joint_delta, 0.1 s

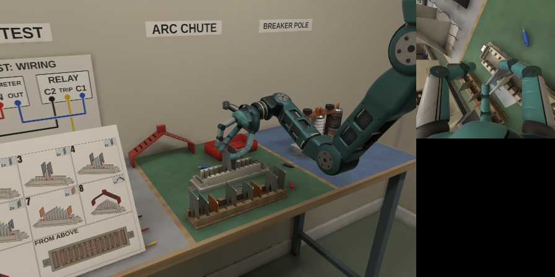R joints 24 22 95 86 -93 117, 538 29 971, 28 65 -71, -28 -65 -71, 51, tips 0 -30 150, 31 18 152, -31 18 152. Torso joints 667. Base. Camera 41 744 1361, 57 -73 -38, -79 -62 -1

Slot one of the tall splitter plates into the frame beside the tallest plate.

R500500501500500501510t500490502i504502500m496502500 B500500500
